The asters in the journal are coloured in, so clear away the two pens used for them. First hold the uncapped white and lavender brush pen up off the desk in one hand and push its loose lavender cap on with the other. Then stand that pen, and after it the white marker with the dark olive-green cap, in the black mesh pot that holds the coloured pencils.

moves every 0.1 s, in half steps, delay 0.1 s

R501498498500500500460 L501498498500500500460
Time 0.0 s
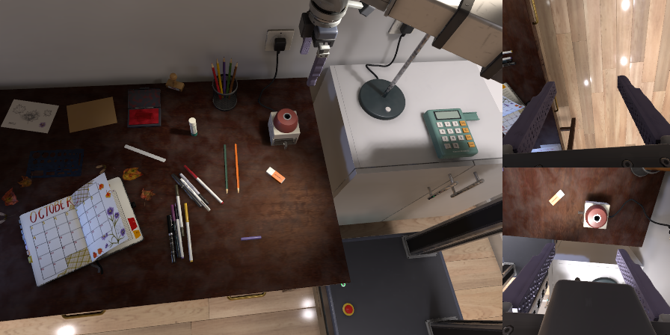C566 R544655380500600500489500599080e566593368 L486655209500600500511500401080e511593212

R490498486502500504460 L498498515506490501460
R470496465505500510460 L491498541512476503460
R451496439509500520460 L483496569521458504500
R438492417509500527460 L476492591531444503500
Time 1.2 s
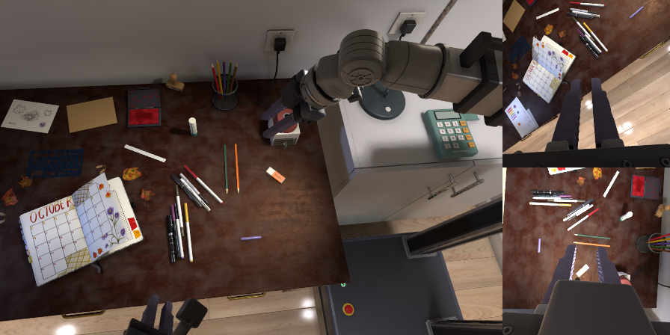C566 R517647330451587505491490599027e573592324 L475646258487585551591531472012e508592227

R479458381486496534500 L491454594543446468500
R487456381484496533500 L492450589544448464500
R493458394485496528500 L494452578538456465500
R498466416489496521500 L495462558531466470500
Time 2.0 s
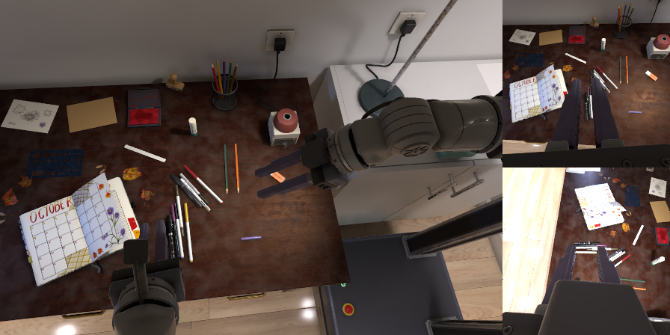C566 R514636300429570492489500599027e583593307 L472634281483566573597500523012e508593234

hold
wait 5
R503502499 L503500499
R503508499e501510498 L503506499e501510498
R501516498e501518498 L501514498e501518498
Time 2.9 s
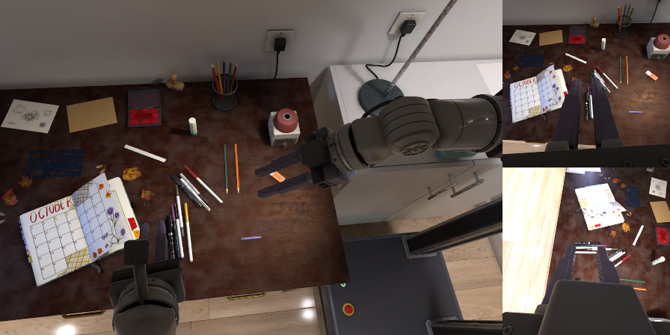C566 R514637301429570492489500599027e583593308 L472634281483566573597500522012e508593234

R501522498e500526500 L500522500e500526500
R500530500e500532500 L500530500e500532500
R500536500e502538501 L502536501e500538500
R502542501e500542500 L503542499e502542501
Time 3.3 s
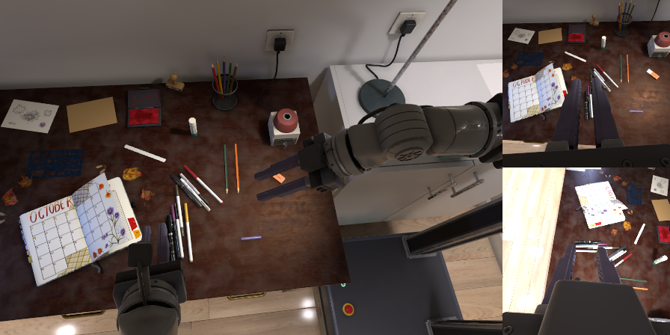C566 R514642300429570492489500599027e583599308 L472640281483566573597500522012e508599234

R503548499e498546499 L503548499e501546503
R503554499e496546500 L500554500e500546504
R501558498e494546499 L500556500502500501500e499546506
R500556500e496548500 L500554500e499548502
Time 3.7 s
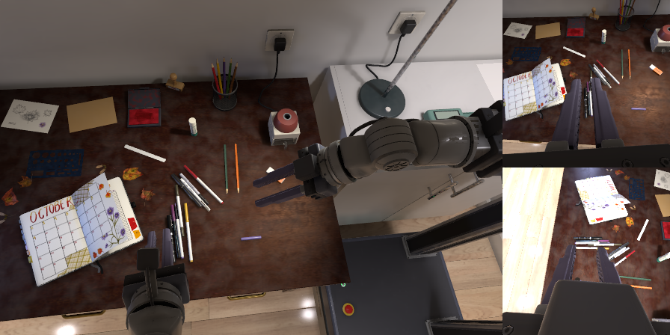C566 R514652300430571492489500599027e583609307 L472650281483567572597500522012e508609235

R500552500e497546501 L503552499e502546501
R502550501e500548500 L503550499e500548500
R501552498e500546500 L502550501e499546502
R501550498e498546499 L500550500e499546502
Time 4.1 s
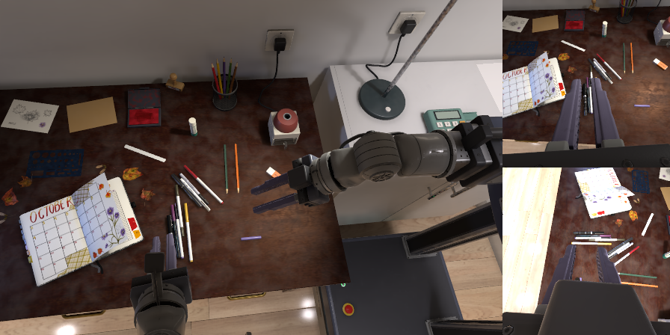C566 R514663301430571492489500599027e583619307 L472660281483567572597500522012e508619235

R500550500e500548500 L500552500e499548502
R502550501e500546500 L501550498e500546500
R502552501e500546500 L501550498e500546500
R501552498e498546499 L501552498e500546500
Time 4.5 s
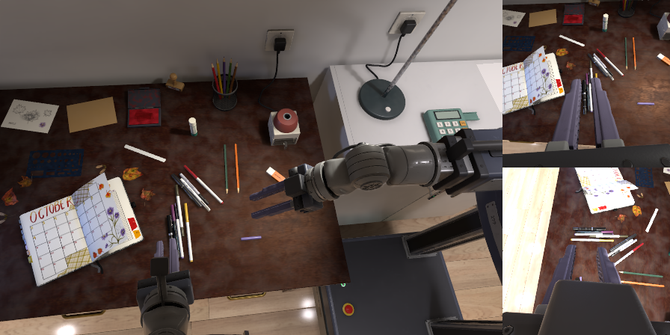C566 R514673301430571492489500599027e583629307 L472670281483567572597500522012e508629235

R501552498e498546499 L502552501e499546502
R501552498e498546499 L502552501e499546502
R502552501e497546501 L502552501e499546502
R502550501e500546500 L501550498e500546500
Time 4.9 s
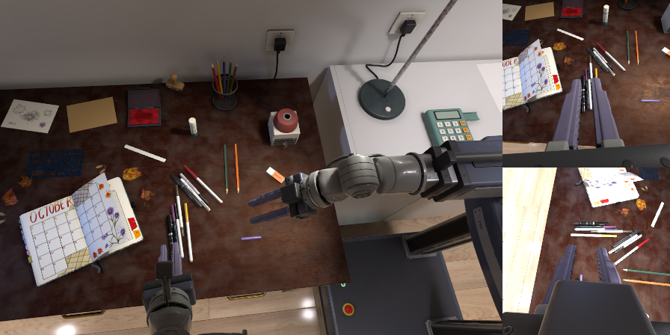C566 R514683300430571492489500599027e583639307 L472680281483567572597500522012e508639235

R502550501e500546500 L501550498e500546500
R500552500e498546499 L501552498e500546500
R500552500e498546499 L500552500e499546502
R501552498e498546499 L500552500e499546502
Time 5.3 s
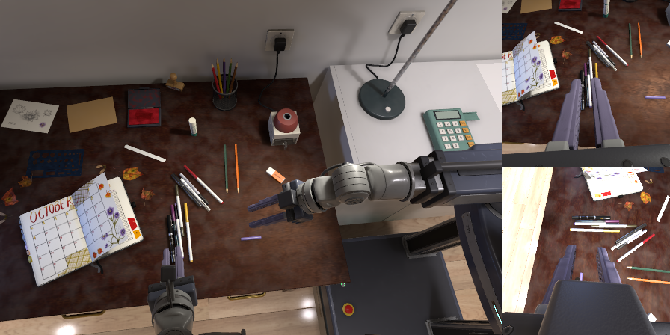C566 R514693301430571492489500599027e582649307 L472690281483567572597500522012e508649235

R503552499e500546500 L502552501e499546502
R501552498e498546499 L503552499e500546500
R500550500e498546499 L500550500e500546500
R500550500e500546500 L500550500e500546500
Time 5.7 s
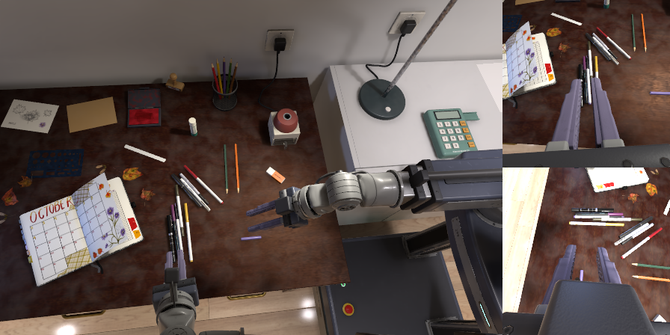C566 R514703300430571492489500599027e582659307 L472700281483567572597500522012e508659235

R502552501e500546500 L500552500e500546500
R502550501e500548500 L503550499e500548500
R500550500e500546500 L503550499e500546500
R501552498e498546499 L501552498e500546500
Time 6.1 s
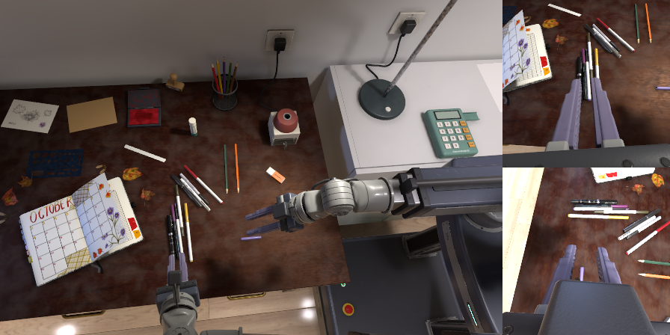C566 R514713301430571492489500599027e583669308 L472710281483567572597500522012e508669235

R501550498e498546499 L500550500e499546502
R503550499e500546500 L500550500e499546502
R502550501e500546500 L500550500e500546500
R500552500e497546501 L501552498e499546502
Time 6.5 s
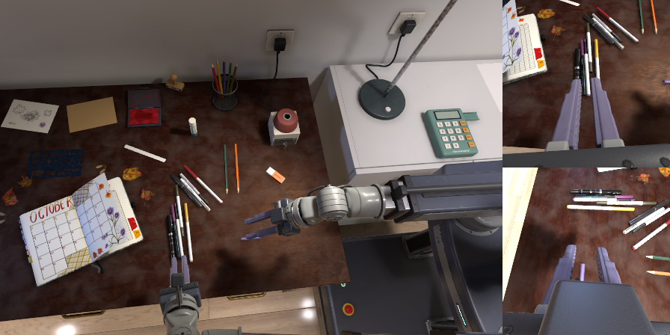C566 R514723300430571492489500599027e583679307 L472720281483567572597500522012e508679235

R500550500e498546499 L501550498e500546500
R500544500e503546499 L503544499e501546498
R501536498e507546500 L502536501e500546496
R503528499e504536500 L500528500e499536497
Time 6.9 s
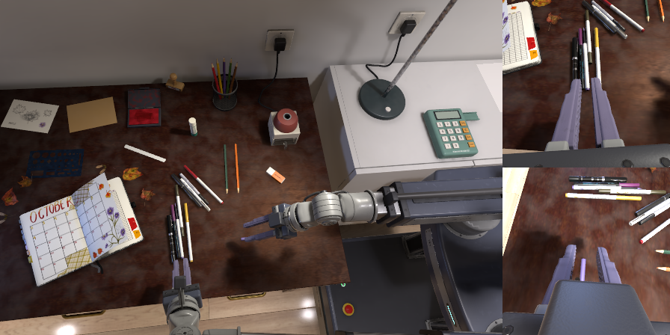C566 R514732300429570492489500599027e583689307 L472729281483566573597500522012e508689234

R503520499e502524501 L500520500e498524499
R500512500e500514500 L501512498e500514500
R500506500e498508499 Le500508500
hold
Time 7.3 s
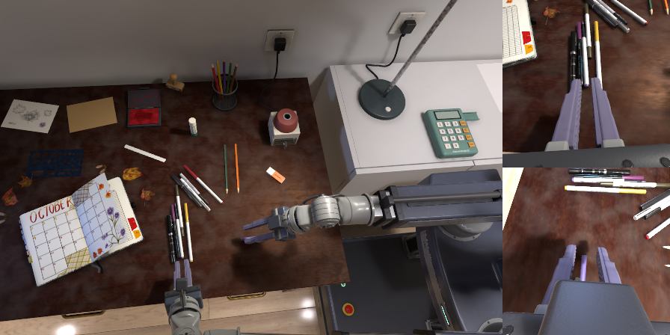C566 R514736300429570492489500599027e583693307 L472734281483566574597500522012e508693234

L500498500
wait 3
R500502500 L502504501
R500512500e500516500 L502514501e500516500
R500520500e500522500 L500520500e500522500
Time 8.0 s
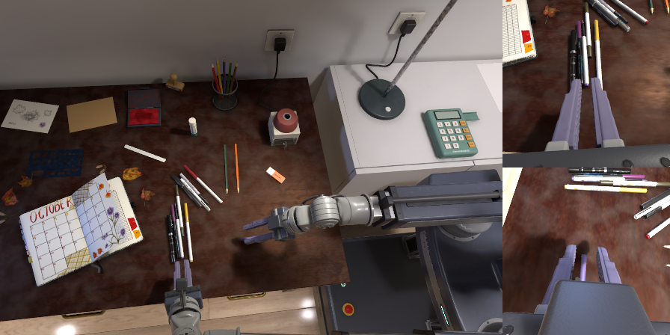C566 R514737300429570492489500599027e583694308 L472734281483566573597500522012e508694234

R500516500e500518500 L501516498e500518500
L501504498
R503498499
hold
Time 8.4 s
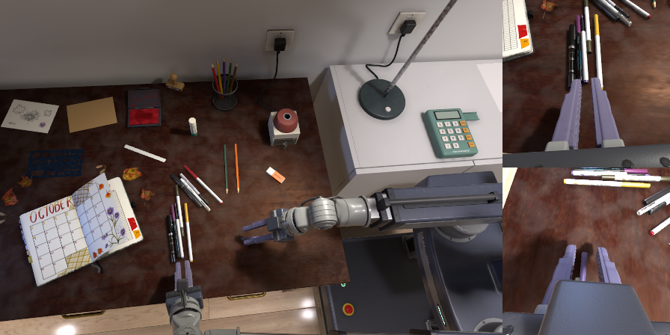C566 R514740300429570492489500599027e583696308 L472737281483566574597500522012e508696234

hold
hold
R507504500500500496500 L499516502488500497500
R513510501501500491500 L497534505477500495500
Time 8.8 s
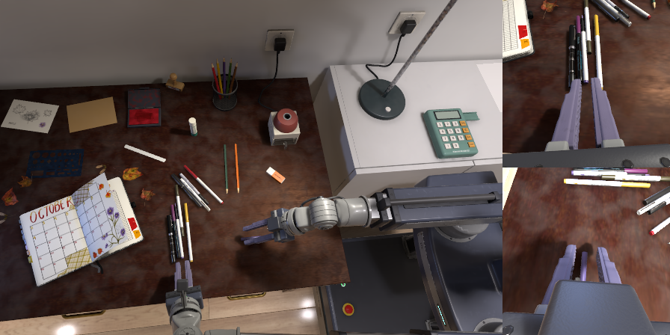C566 R514740300430571492489500599027e583696307 L472738281483568572597500522012e508696235

R516512501501500491500 L496538510474502493500
R516512501501500491500 L497534508475502494500
R512510500501500491500 L499526506480500497500
R509508501503500492500 L500518507485500498500
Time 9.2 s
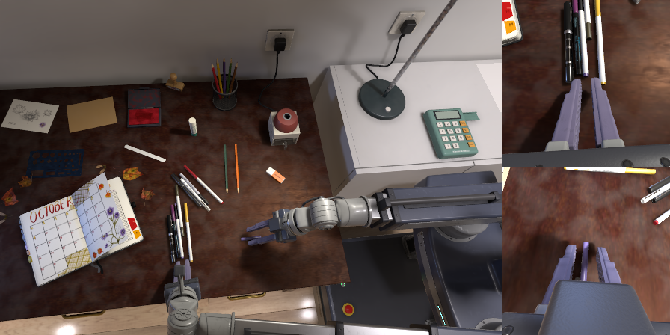C566 R517743301434575492489500599027e583696307 L471746282487579560598500522012e505696243

R507508500501500494500 L498510511
R504508500500500493500 L497504517496500500500
R502508501500500493500 L495498530500500500500
R500506500500500493500 L494494541
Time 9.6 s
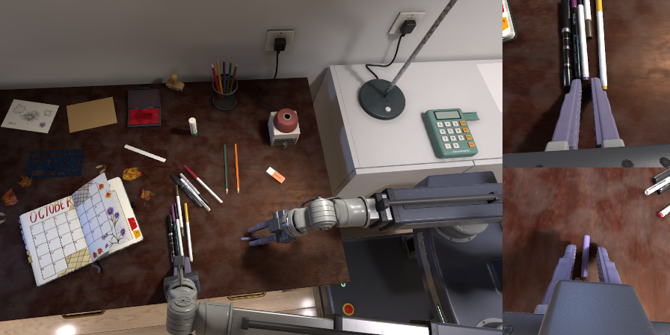C566 R518745301438578493489500599027e582696307 L471747286487581557598500522012e504696248

R499506497501500494500 L491492541503500499500
R498506499501500494500 L491494537
R498506499500500496500 L497496520502500501500
R500504500500500496500 L502498504
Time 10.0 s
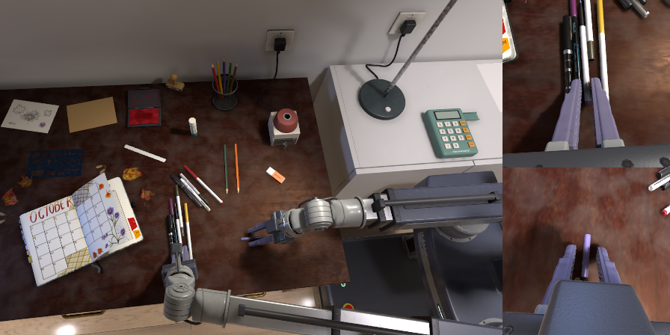C566 R518746301441581493489500599027e580696307 L469746293487581558598500522012e502696253

R500504500 L503500488498500499500
R500502500501500498500 L503504483496500500500
R500500500501500498500 L503504488496500500500
hold
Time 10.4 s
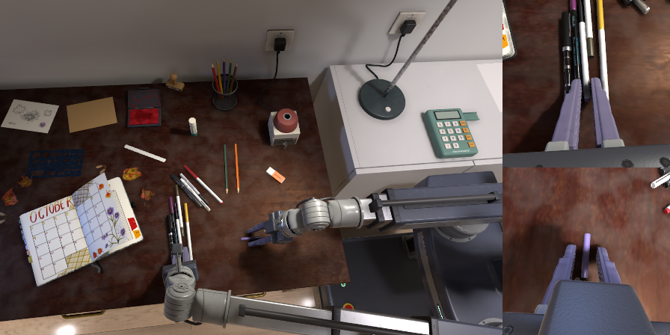C566 R518747301443582494489500599027e579696307 L470747291487582556598500522012e502696252

L502500497498500499500
R502498501498500499473 L501498498498500499488
hold
R500498500500500500500
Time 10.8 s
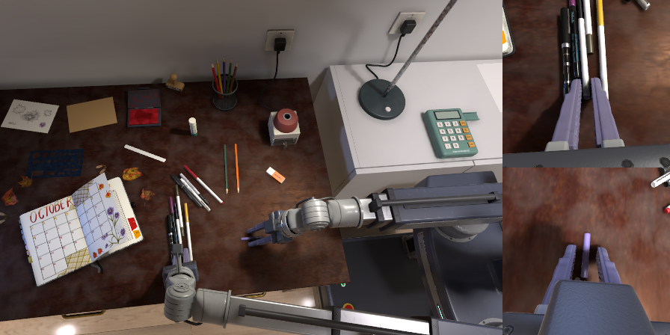C566 R518747301443582493489500599021e578696307 L470747290488582556598500522009e502696252

hold
hold
hold
hold
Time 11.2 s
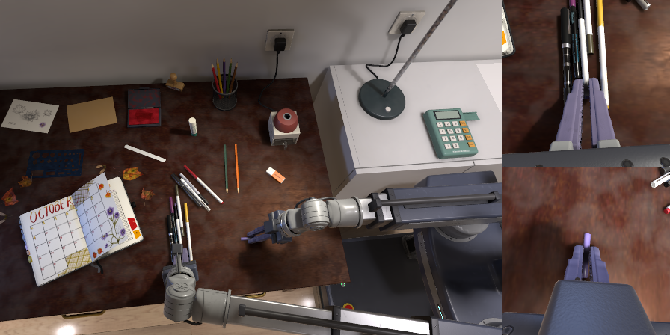C566 R518747301443582494489500599008e578696307 L470747290488582556598500522007e502696252

hold
R503496499 L500494500
R503484499e500486500 L500484500e501486498
R501466498e500470500 L501466498e501470498
R500450500e502456501 L501450498e502456497
R500440500e506452501 L501438498e504452493
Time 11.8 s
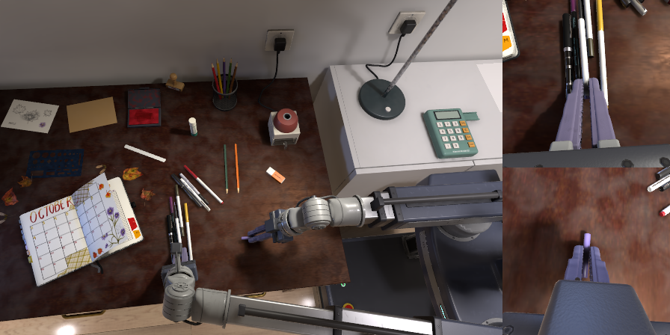C566 R518742301443582494489500599008e578691307 L470742290488582556598500522007e502691252

R502438501e507452500 L500436500e504452493
R501442498e504454500 L502440501e502454497
R500442500e503454499 L502442501e503454499
R500442500e502454501 L502442501e503454499
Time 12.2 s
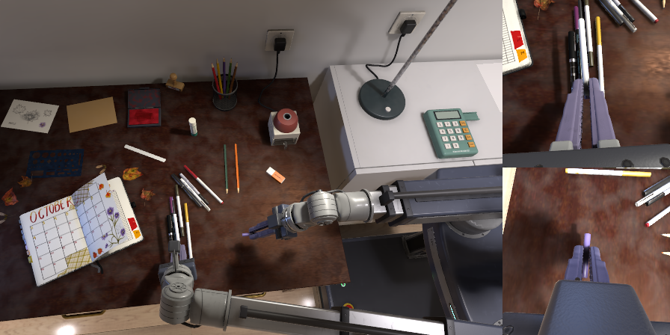C566 R518731301442581493489500599008e579680307 L470731290488581557598500522007e502680251

R502444501e500454500 L501444498e501454498
R501452498e494452499 L501452498e501452503
R501468498e491464499 L501466498e499464506
hold
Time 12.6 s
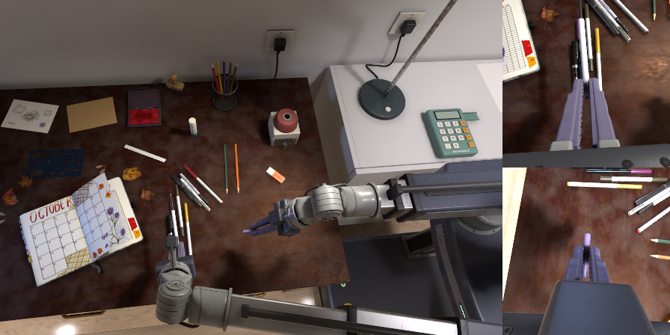C566 R518722301443582494489500599008e578671307 L470723290488582556598500522007e502671252

L500498500
hold
hold
hold
R502504515503490495500 L511500502497516501500
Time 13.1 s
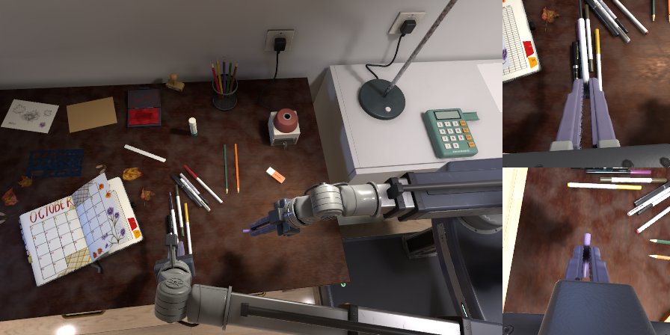C566 R518722301443582494489500599008e578671307 L470723290488582555598500522007e502671252

R503512533504478490500 L520504503494534501500
R504514547503464488500 L528508504493552500500
R507512554501456487500 L536506503493564500500
R506506555501450491500 L539502501496570500500
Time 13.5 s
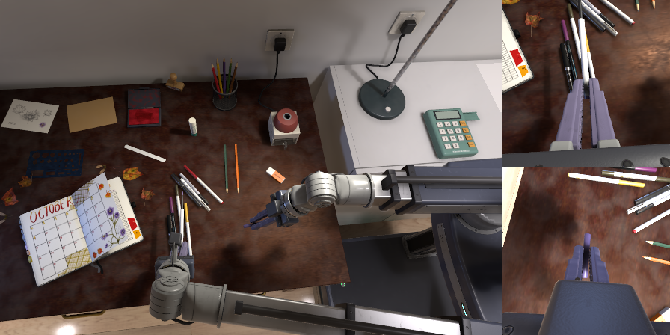C566 R518725308451586486471499596008e573671318 L474724291502584554600501495007e496671254

R504498554497448498500 L542498498498570499500
R502490553494448506500 L543494496502570497500
R500484549494452510500 L541490495506566494500
R497484538495462511500 L534488495506552494500
